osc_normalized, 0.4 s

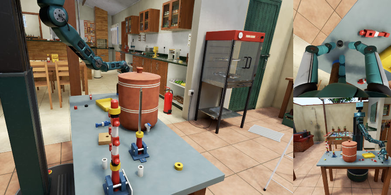R 578 271 62, 1 0 -100, -97 -24 0, 40, tips 0 -28 152, 24 14 153, -25 14 152. Base. Camera 127 -1066 456, 40 87 -30, 91 -41 4

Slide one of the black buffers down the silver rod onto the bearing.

[-0.001, 0.000, -0.015, 0.000, 0.000, 0.000, 0.46, 0.000, 0.000, 0.000, 0.000, 0.000, 0.000, 0.000, 0.000, 0.000, 0.000, 0.000, 0.000]
